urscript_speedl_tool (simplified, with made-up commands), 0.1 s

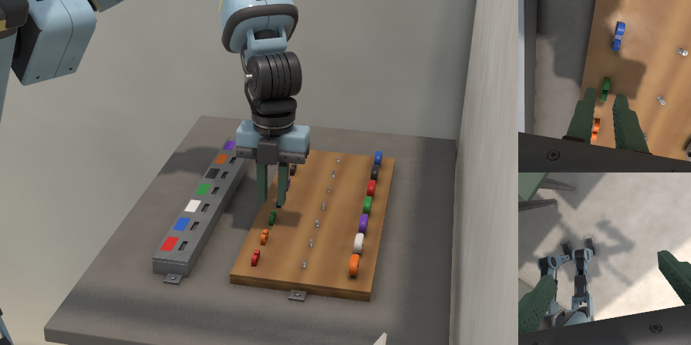R -592 388 813, 0 100 0, -72 0 -70, 110. L 30 655 1255, 1 100 0, 97 -1 -23, 20. Base. Camera 720, 1 44 90, 100 -1 0

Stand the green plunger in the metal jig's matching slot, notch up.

right: speedl(in_tool([0.000, 0.000, 0.000, 0.00, 0.00, 0.00]), a=5)
right: rq_move(0)
left: speedl(in_tool([0.001, 0.001, 0.006, 0.00, 0.00, 0.00]), a=5)
left: rq_move(208)
set_base([0.000, 0.000, 0.00])
